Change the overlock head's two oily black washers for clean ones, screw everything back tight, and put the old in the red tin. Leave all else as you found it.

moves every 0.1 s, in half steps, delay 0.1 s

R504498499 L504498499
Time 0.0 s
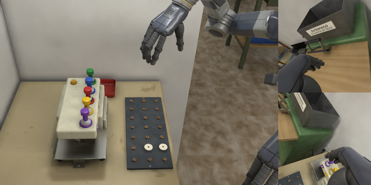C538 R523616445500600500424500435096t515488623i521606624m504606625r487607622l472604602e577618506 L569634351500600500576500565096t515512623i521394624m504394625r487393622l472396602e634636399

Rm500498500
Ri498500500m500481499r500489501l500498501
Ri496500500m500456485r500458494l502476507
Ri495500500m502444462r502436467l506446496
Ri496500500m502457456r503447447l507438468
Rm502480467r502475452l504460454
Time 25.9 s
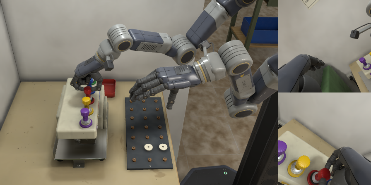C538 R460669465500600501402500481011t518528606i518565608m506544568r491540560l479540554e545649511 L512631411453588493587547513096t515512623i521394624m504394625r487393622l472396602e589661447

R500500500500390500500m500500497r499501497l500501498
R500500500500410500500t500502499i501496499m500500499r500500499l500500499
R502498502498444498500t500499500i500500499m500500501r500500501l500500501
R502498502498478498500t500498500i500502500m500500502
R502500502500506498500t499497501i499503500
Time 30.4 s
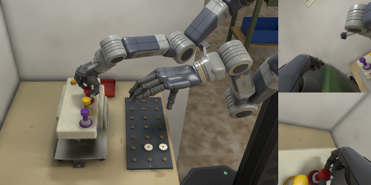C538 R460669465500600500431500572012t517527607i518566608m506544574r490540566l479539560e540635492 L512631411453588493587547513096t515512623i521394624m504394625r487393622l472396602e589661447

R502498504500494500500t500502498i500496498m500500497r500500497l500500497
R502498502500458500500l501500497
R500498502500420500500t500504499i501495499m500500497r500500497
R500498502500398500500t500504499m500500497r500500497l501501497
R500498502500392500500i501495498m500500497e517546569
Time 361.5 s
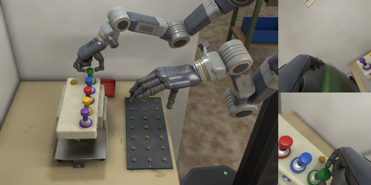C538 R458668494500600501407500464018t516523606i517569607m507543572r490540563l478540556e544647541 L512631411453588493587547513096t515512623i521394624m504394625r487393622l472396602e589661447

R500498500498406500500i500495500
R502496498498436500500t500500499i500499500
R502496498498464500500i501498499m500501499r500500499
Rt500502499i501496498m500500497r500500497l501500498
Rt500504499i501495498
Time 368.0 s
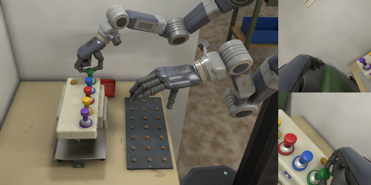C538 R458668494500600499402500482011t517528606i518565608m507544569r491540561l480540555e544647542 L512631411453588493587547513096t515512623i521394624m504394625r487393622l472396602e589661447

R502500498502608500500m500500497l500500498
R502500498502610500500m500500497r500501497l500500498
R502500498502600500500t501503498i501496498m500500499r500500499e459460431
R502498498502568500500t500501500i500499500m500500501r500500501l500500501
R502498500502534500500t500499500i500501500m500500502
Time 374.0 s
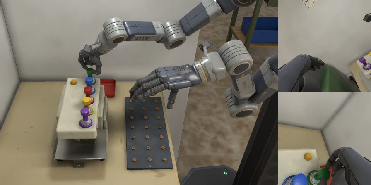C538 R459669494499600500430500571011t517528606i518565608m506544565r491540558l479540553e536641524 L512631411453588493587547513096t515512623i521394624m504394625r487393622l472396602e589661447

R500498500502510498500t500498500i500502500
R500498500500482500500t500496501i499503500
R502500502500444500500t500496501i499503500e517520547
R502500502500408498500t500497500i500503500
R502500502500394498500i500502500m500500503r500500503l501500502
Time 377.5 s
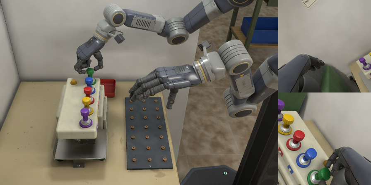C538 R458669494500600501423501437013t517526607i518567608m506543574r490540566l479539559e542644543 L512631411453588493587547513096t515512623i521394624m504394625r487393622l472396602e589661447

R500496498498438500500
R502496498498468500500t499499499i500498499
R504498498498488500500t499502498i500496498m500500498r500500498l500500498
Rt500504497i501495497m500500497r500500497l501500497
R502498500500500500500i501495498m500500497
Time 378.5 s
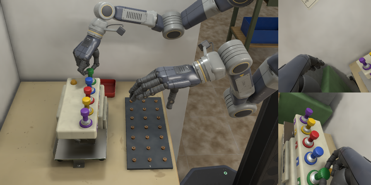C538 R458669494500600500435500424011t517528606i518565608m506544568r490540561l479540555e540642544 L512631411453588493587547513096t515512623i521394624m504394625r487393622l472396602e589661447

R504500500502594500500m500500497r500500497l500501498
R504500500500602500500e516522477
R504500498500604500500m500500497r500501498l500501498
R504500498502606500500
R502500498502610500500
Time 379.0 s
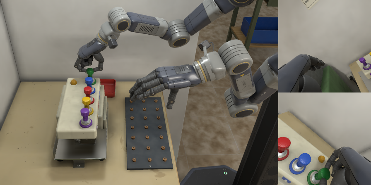C538 R459669494501600500400501510010t517528606i518565608m506544564r491541557l479541552e543647535 L512631411453588493587547513096t515512623i521394624m504394625r487393622l472396602e589661447

R502498498502610500500m500501499r499501499l500501499e461470433
R502498498502602502500t501503499i501496499
R502498498502572502500t500501500i500499500r500500499l501500500
R502498500502536500500t500499500i500501500m500499501r501499501l500499501
R502498500500504498500t500497500i499502500
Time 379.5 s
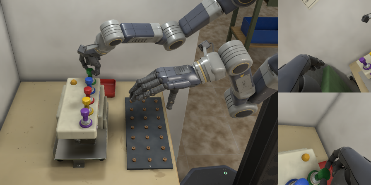C538 R459669494499600500433499575011t516528607i518565608m506545563r490541556l479542551e536641522 L512631411453588493587547513096t515512623i521394624m504394625r487393622l472396602e589661447

R502500502500474498500t501496500i500503500
R500500502500436498500t500496499i499503499
R502500502500404500500t500498500i500503500m500500502r500500502l501500501e533532568
R502500502500392500500m500500506r500499503l501498503
R502500500500392500500t501500500i500501500m500500506r499500506l501499505
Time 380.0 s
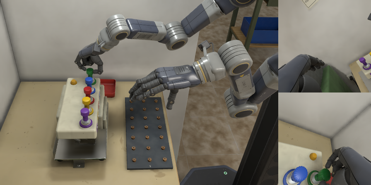C538 R458669494500600500402500520017t516523607i517569608m506543566r491540559l479540553e542647534 L512631411453588493587547513096t515512623i521394624m504394625r487393622l472396602e589661447

R500498498500394500500m500500506r499500504
R500498498498394500500t501504500i500496500m500500506r499500505l500500505e499486546
R500498500498396500500t501505500i501495500
R500498500498400502500
R500496498498426502500t500503500i500498500
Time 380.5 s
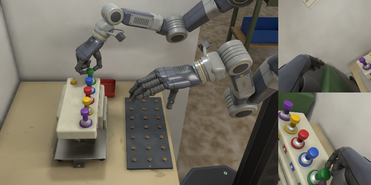C538 R458669494500600501423501436013t517527607i518566608m506543574r490540565l479539559e543645543 L512631411453588493587547513096t515512623i521394624m504394625r487393622l472396602e589661447

R502496498498458500500t500499499i500498499m500500499
R504498498498490500500t499502498i500496498m500500497r500501498l500500498
R502498500500518500500t500504497i501494497r500500497l501500497
R504498500502554498500t500505498i501495498m500500497
R504498500500588498500t500506498i501494498m500500497r500500497l501501497
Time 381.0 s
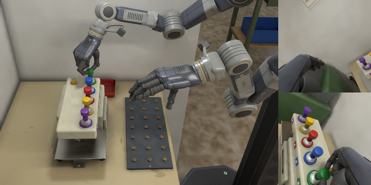C538 R458669494500600500434500425011t517527606i518565607m507543572r490540564l479539558e540641544 L512631411453588493587547513096t515512623i521394624m504394625r487393622l472396602e589661447

R504498500500602500500m500500497r500500497
R504498500500604502500m500500497l500500498
R504498498500606502500t501505498i501493498m500500497r500500497l500500498e491504459
R502498498502608500500
R502498498502610500500t502505498m500500497r500501497l500501498
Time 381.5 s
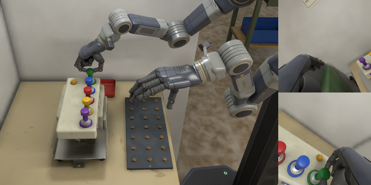C538 R458669494500600500401500512010t516528606i518565608m507543567r490540560l479540554e544648537 L512631411453588493587547513096t515512623i521394624m504394625r487393622l472396602e589661447

R502500498500610500500i501494498
R502498498502584500500t501502499i501497499m500500499r500500499
R502498498502550500500t500500499i500501500m500500502r500499501l500499501
R502498500500516500500t500498500i500502500m500500502
R502498500500488500500t500496500i500503499
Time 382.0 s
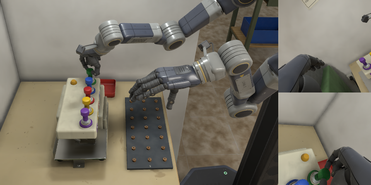C538 R459669494500600500434500575012t516527606i518566608m507543567r490540559l478540553e536641521 L512631411453588493587547513096t515512623i521394624m504394625r487393622l472396602e589661447

R500500502502452500500t499495501i499504500e513516539
R500500502500416498500t499497500
R502500502500396498500t500499500i499502500m500500503r500500503l501500502
R502498500500390500500t501501499m500500505l501499503e533520566
R502498500498392502500m500500505r500500503
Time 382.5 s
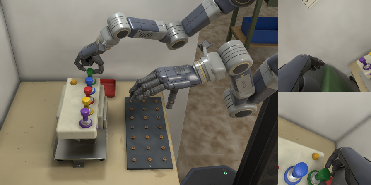C538 R458669494501600501402501518018t516523607i517570608m507543569r490540560l479540555e541646532 L512631411453588493587547513096t515512623i521394624m504394625r487393622l472396602e589661447

R500498500498396500500t501501500i500499500m500500505r500501505l500500504
R500498498500396500500t501505500i500495500
R500498498498396500500i501495500
R500498500498414500500
R500496500498444500500t500499500i500499500
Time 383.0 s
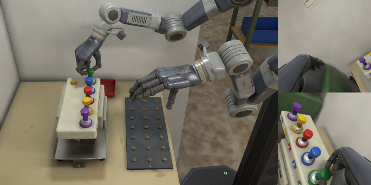C538 R458669494500600501436500424012t517527607i518566608m507543574r490541566l479539559e540642544 L512631411453588493587547513096t515512623i521394624m504394625r487393622l472396602e589661447

R502496498498478500500t500500499i500497499m500500499r500500499
R504498498498508500500t500503498i501495497m500500497r500500497l500500498
R504498500500540500500t500505498i501494497l501500497e517516507
R504498500500576500500m500500497r500500497
R504498500500598500500t501506498i501494498m500500497r500500497l501501498
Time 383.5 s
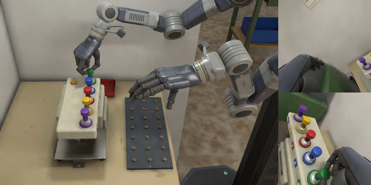C538 R458669494500600500427500432011t517527606i518565607m507543572r490540563l479539557e541642545 L512631411453588493587547513096t515512623i521394624m504394625r487393622l472396602e589661447

R504498500500604500500m500500497l501500498
R504498498502604500500i501493498m500500497r500500497l500500498
R504498498502606500500m500500497l500500498
R504498498500610500500m500500497r500500497l500500498
R502498498502610500500e459466431
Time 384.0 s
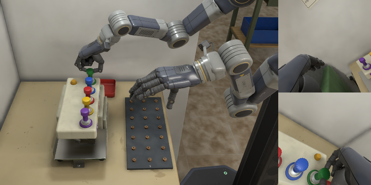C538 R459669494500600499406501535011t517528607i517565608m507543567r491540559l479540554e541646532 L512631411453588493587547513096t515512623i521394624m504394625r487393622l472396602e589661447

R502498498502596500500t501503498i501496498l500500499
R502498498502564502500t500501500i500499500m500500501r500500501l500500501
R502498498502530500500t500499500i500501500
R500498500500500500500t500497500i500503500
R500498500500468500500t500495501i499504499m500500501
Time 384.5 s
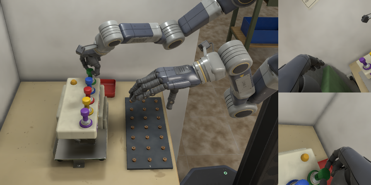C538 R459669494499600500433500574013t516527607i517566608m507543567r491540559l479540554e535641522 L512631411453588493587547513096t515512623i521394624m504394625r487393622l472396602e589661447

R500500502500428498500
R502500502500402498500t500498500i499503500m500500501r500500501l500500501e533530570
R502500502500392500500i500501500m500500504r500500503l500500502
R502500500500390500500m500500505r500500504l501499503
R502498500500394500500m500500505r499500504
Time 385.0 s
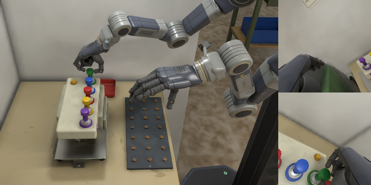C538 R458669494501600500400501506018t516523607i517570608m507543569r491540561l479540555e542647535 L512631411453588493587547513096t515512623i521394624m504394625r487393622l472396602e589661447

R500498498498396500500t501506499i500495500m500501504r499500504l500500504
R500498498498396500500l500500503
R500498500498404502500i501495500e471460522
R500496500498432502500t500499500i500499500
R500496500498462500500t499500499i500498499m500500499l500500499
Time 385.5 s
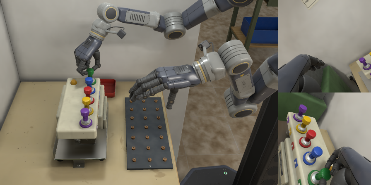C538 R458669494499600500440500420012t518527607i517566608m507544574r490540566l479539560e539640545 L512631411453588493587547513096t515512623i521394624m504394625r487393622l472396602e589661447

R502498498498484498500t500502499i501496498m500500497r500500497l500500498
R502498498500496500500t500505498i501494497l501500497
Rt501503499i501496498m500500497r500500497
Rt500503499i500497499m500500497r500500497l501501497
Rt500502500m500500497r500500497
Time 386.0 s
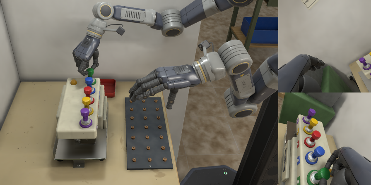C538 R458669494499600500446500416011t517528606i518564607m507544571r490540563l479539557e538639545 L512631411453588493587547513096t515512623i521394624m504394625r487393622l472396602e589661447

Rm500500497l500500498
R506498498m500500497r500501498l500501498
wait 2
Rt501502499i501496499r500501499
Rt501503498i501495498m500500499l500500499
Rt501504498i501494498m500501498r500501498
R504498498500506500500l500501498
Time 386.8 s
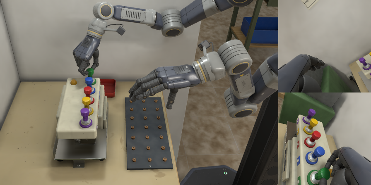C538 R458669494499600500445500416011t517528606i518565608m507544566r490541559l478541553e538639545 L512631411453588493587547513096t515512623i521394624m504394625r487393622l472396602e589661447

R504498498500518500500t501505498i501493497m500501498r500501498
R506498498500546500500t501504498m500500498
R506500498500580500500i501494497r500501498
R506500498500598500500
R506498498502604500500i501494498
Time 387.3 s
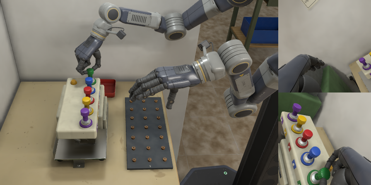C538 R458669494500600500420500440011t517529606i517565608m507545563r490543557l478542551e543644545 L512631411453588493587547513096t515512623i521394624m504394625r487393622l472396602e589661447

R506498498502606500500
R504498496500608500500i501493497e478494449
R504498496500610500500
R504498496502610502500
R504498496502594502500t501502499i501496499
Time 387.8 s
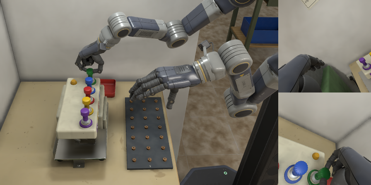C538 R459669494501600499407501536011t517529606i517565608m507545563r490543556l478542551e540645532 L512631411453588493587547513096t515512623i521394624m504394625r487393622l472396602e589661447

R502498498502562500500t500501500i500499500
R502498498502528500500t500498500i500501500
R502498498500498500500t500497501i500503500
R500498500500464500500t500495500i500504499
R500498502500424500500t500497500i500503500e524526560
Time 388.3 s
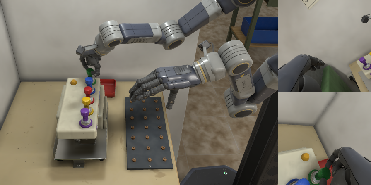C538 R459669494500600500433500574013t517527606i517567608m507545563r490543556l478542551e535641522 L512631411453588493587547513096t515512623i521394624m504394625r487393622l472396602e589661447

R502498502500400500500m500499502r500499502l500499501
R502498502500392500500m500499506r500498504l501498503
R500500502500392500500m500498507l501497504
R500500500498394502500m500499507r500499506l501499505e514496553
R500498498498396502500t500505500i500495500m499500506r500499507l500499506
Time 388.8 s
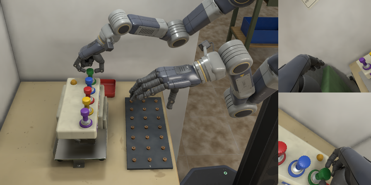C538 R459669494501600501400501493017t517524606i517570608m507543568r490541559l479540554e543647538 L512631411453588493587547513096t515512623i521394624m504394625r487393622l472396602e589661447

R500496500498396500500
R500496500498406500500i500495499
R500496500498436500500t500498500i500499499
R500496498498468500500t500500499i501497498r500500499l500500499
R500498500498500500500t500503498i501495498m501500497r500500497l501500497
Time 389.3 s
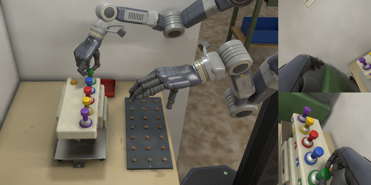C538 R458669494500600500440500420012t518527607i517566608m506543574r490540566l479539560e539640545 L512631411453588493587547513096t515512623i521394624m504394625r487393622l472396602e589661447

R502498500500530500500
R504500502502566500500t500502500i500497500m500500497r500500497l501501497
R504500502500592500500m500500497r500500497l501500497
R504498500500602500500m500500497l500501498
R504500500500604500500t500503499i500496499m500500497r500501497l500501498e498512466
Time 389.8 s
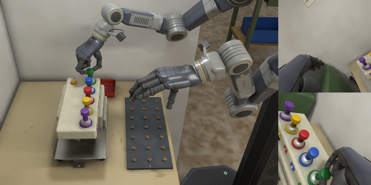C538 R458669494500600500409500459011t517528606i518565608m506543569r491540562l479539555e544646542 L512631411453588493587547513096t515512623i521394624m504394625r487393622l472396602e589661447

R504500500500606500500i501495498m500500497l500501498
R504500500502608500500t501504498m500500497r499501497l500501498
R504500500502610500500i501494497m500500497l500501498
R504498498502604500500i501495498e459460427
R504498498502574500500t500501500i500498500m500500501r500500501l500499500
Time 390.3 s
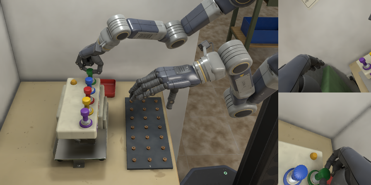C538 R459669494500600500417500556010t518528606i518565607m506543565r490541558l478541552e537642526 L512631411453588493587547513096t515512623i521394624m504394625r487393622l472396602e589661447

R504498500500540500500t500499500i500501500m500500502l500499501
R504498500500508500500t500497500i500502500
R502500500500478498500t499496501i499503500
R502500502500438498500t499496500i499503500
R500500502500406500500t499498500
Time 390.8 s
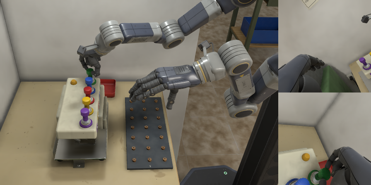C538 R459669494500600500429500571014t517526606i517567608m506543566r490541559l478540553e536641524 L512631411453588493587547513096t515512623i521394624m504394625r487393622l472396602e589661447

R502498500500394500500i500502500m500500503r500500502l501500502e535526574
R502498500498392500500m500500505r500500503l500500503
R500498500498392500500m500500506r500500504l500500503
R500498498498394500500t501503500i500496500m500500505r500499505l500499505
R500498498498396502500t501505500i500495500
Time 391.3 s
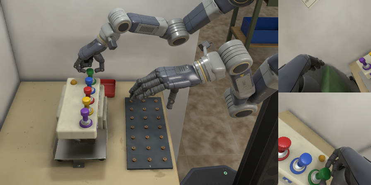C538 R459669494501600501402501481017t516524606i517570608m506543571r490541562l478540556e544646541 L512631411453588493587547513096t515512623i521394624m504394625r487393622l472396602e589661447

R500498500498398502500
R500496500498424500500r500500501
R500496498498456500500t500498499
R502496498498488500500t500500499i501496498m500500499r500501499l501500499
R502496500500516500500t499503498i501494497m500500497r500500497l501500497e504502506
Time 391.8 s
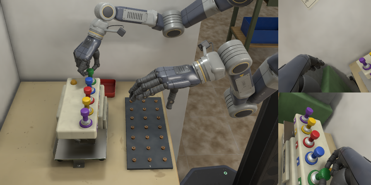C538 R458669494500600500444500417013t518526606i517566608m506543574r490540566l478539560e539640545 L512631411453588493587547513096t515512623i521394624m504394625r487393622l472396602e589661447

R504500502500550500500t500502499i501497498
R504500502500580500500t500502499i500497499m500500497r500500497
R504498500500596500500m500500497r500500497l500500497
R504498500500602500500i500496499m500500497
R504500500500606500500t501503499i501495498m500500497r500500497
